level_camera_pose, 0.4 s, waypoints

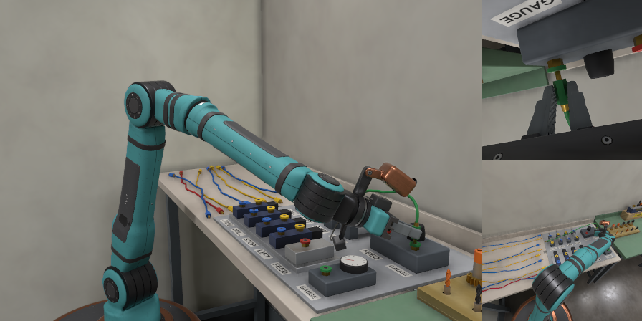R 357 361 922, 91 39 13, -14 -1 99, 15. Camera 453, 0 21 98, 100 2 0
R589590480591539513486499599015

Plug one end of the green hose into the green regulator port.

R590596481589544513486499599000
